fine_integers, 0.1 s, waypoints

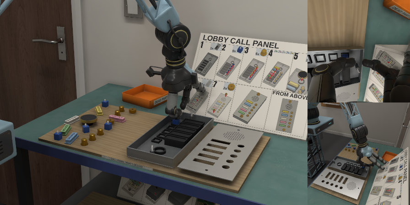R 751 -264 51, 28 0 -96, 96 -1 28, 16, tips 0 -20 158, 30 124 157, 0 19 160, -30 122 160. Camera -432 -747 557, 84 41 -35, 44 -90 1
75123,-26436,5132,20766,20564,2951,1577,0,-2021,15781,3034,12424,15706,0,1886,15989,-3034,12167,15964

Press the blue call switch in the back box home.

74693,-26088,5817,20675,20529,3100,2280,0,-2703,16237,3034,12434,15695,0,1911,16073,-3034,12561,15480
